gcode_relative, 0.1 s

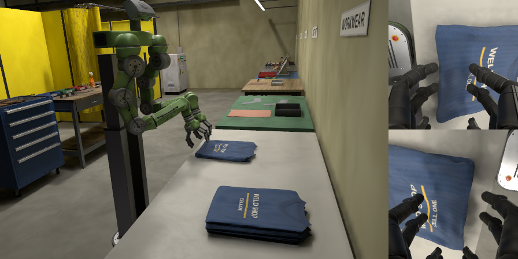R 360 38 880, 35 9 -93, -94 -3 -35, 88, tips 18 -53 147, 18 51 147, -18 52 147, -18 -52 147. L 361 173 881, 35 -9 -93, 94 5 34, 46, tips 19 31 147, 18 -31 146, -18 -31 147, -18 31 146. Base. Camera 798 -1582 1448, -27 92 -28, 96 26 -5

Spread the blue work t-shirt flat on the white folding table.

T1 G91 G1 X3.1 Y0.3 Z4.6 A-1.2 B1.1 C1.2 S120.0
T1 M100 (thumb) 0.0 -5.9 0.1
T1 M100 (index) 0.0 5.7 0.1
T1 M100 (middle) 0.0 5.6 0.1
T1 M100 (ring) 0.0 -5.8 0.1
T2 G91 G1 X1.8 Y6.6 Z4.9 A0.4 B1.1 C2.1 S46.3
